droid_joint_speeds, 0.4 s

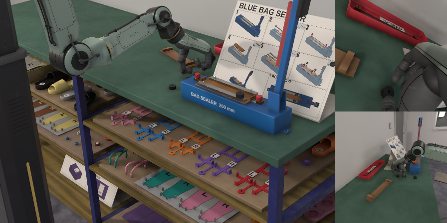R joints 1 2 99 -18 -66 29, 602 -52 13, 4 -2 -100, 88 -47 5, 18, tips 22 30 129, 23 82 131, 8 53 89, -13 48 80. Torso joints 716. Base. Camera -673 -1318 795, 59 66 -46, 73 -68 -5

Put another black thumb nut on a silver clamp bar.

[0.01, 0.00, -0.05, 0.00, 0.05, 0.01, 0.84, 0.000, 0.000, 0.000, 0.000, 0.000, 0.000, 0.000, 0.000, 0.000, 0.000, 0.000, 0.000, 0.000, 0.000, 0.000, 0.000]
